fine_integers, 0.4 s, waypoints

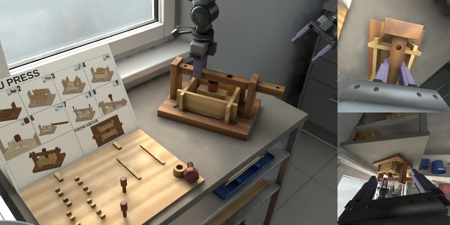R 308 -234 199, 14 74 -66, -95 -9 -29, 94. L 410 138 152, 1 0 -100, 62 -79 0, 29. Base. Camera -453 725 756, 70 -38 -60, -47 -88 2
30813,-23403,19915,-18337,14669,4993,9400,40996,13788,15202,29689,10234,162,2949,0,0,0

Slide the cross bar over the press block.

30850,-23389,19919,-18336,14665,4989,9400,41119,14165,15147,29666,10254,87,0,1,-11,1
